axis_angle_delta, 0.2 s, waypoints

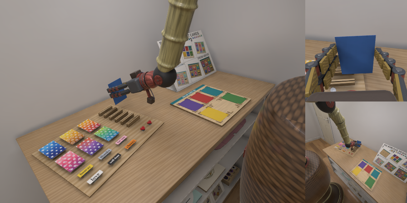R 764 -10 132, 91 7 -41, 11 -99 6, 76. Base. Camera 119 435 489, 61 -62 -49, -73 -68 -5

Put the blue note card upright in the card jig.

position: -3.9 -4.2 -0.6; rotation: -0.38 0.84 -0.39 9.7; gripper: 7.4
base: 0.0 0.0 0.0
